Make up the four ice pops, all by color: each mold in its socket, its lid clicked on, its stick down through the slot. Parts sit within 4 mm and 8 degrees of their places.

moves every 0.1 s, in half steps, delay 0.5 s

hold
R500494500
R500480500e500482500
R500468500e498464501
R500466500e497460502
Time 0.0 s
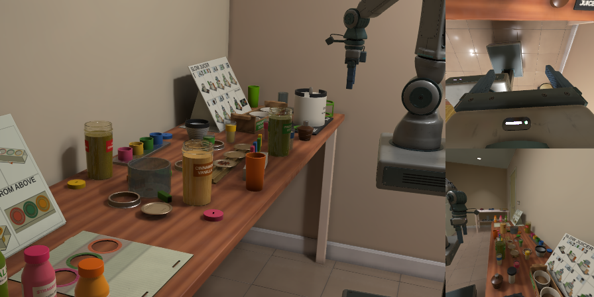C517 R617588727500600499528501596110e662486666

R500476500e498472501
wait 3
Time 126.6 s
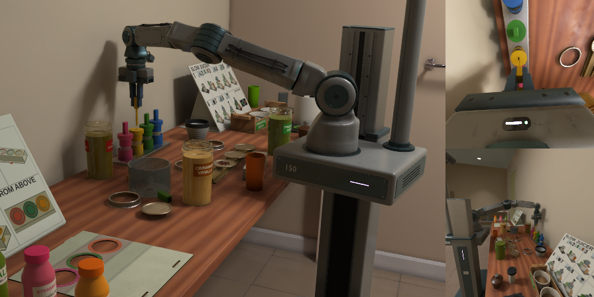C517 R430606705500600500594500465011e493546643

hold
hold
R500520500
R500544500e492524493
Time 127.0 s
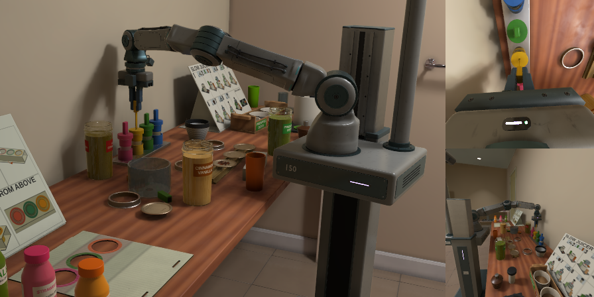C517 R430609705500600500594500465011e493547644

R500558500
R499554498
R500542500
R500528500
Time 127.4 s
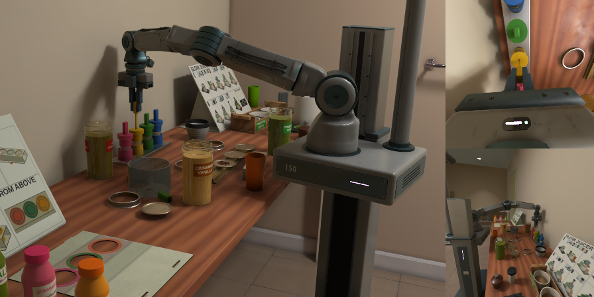C517 R430610705500600500594500465011e493548643

R500514500
hold
hold
hold
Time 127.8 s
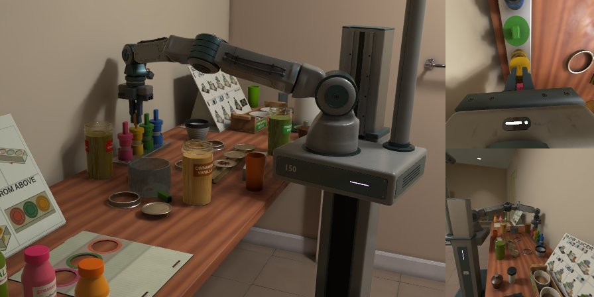C517 R430622705500600500594500465011e491553642

hold
R502500499500500500517
hold
hold
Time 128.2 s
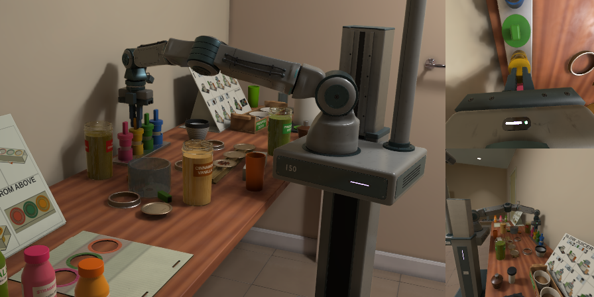C517 R430624705500600500594500465011e491554642

R500500500
hold
R500484500
R500460500
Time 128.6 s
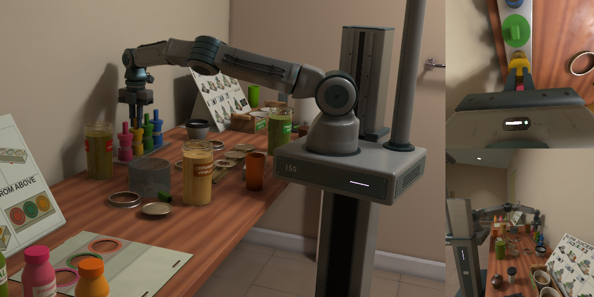C517 R430624705500600500594500465027e491554642

R500434500
R500414500500500500532
R500414500
R500428500
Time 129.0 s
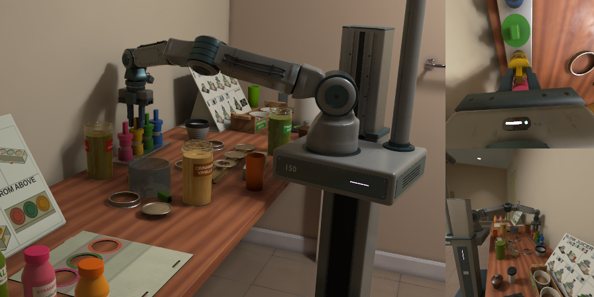C517 R430624705500600500594500465028e491554642

R502456499
R503480501
R500496500
hold
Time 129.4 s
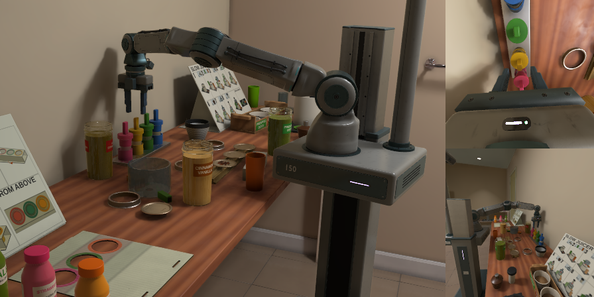C517 R430609705500600500594500465059e492548643

hold
hold
hold
hold
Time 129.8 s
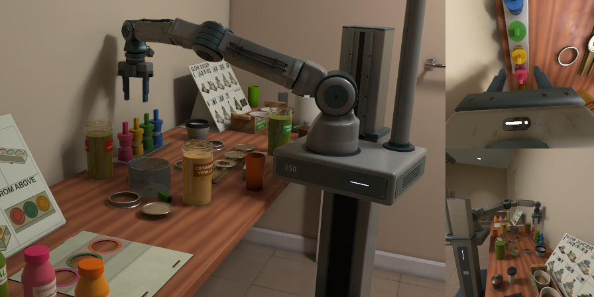C517 R430601705500600500594500465060e494544645

hold
hold
hold
hold
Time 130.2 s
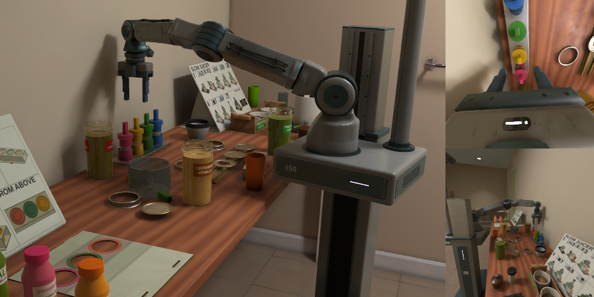C517 R430601705500600500594500465060e494544645

hold
hold
hold
hold
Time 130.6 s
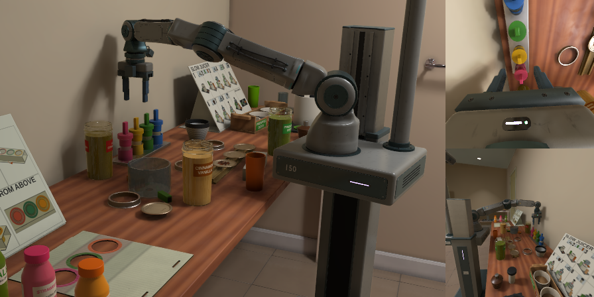C517 R430601705500600500594500465060e494544645

hold
hold
hold
hold
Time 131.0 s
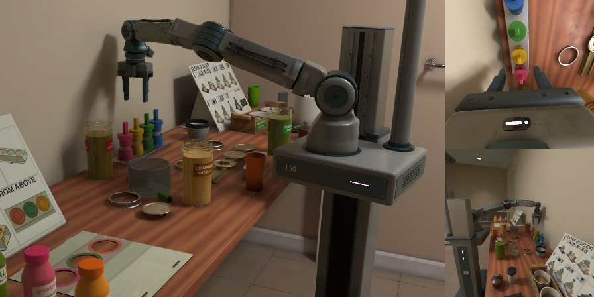C517 R430601705500600500594500465060e494544645

hold
hold
hold
hold
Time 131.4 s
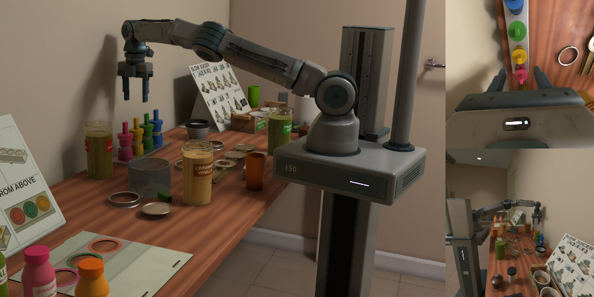C517 R430601705500600500594500465060e494544645

done
